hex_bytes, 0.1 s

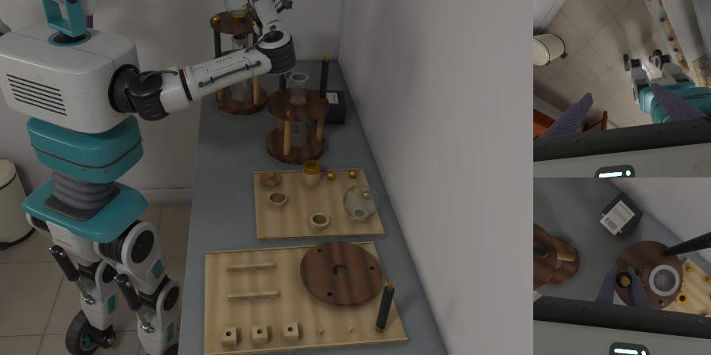R 59 735 1450, 28 94 18, 55 0 -83, 21. L -598 640 1449, -12 97 -23, 89 0 -45, 128. Base. Camera 984, 0 63 78, 100 0 0

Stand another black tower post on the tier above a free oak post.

800800800800800800BBE800800800800800800000800800800
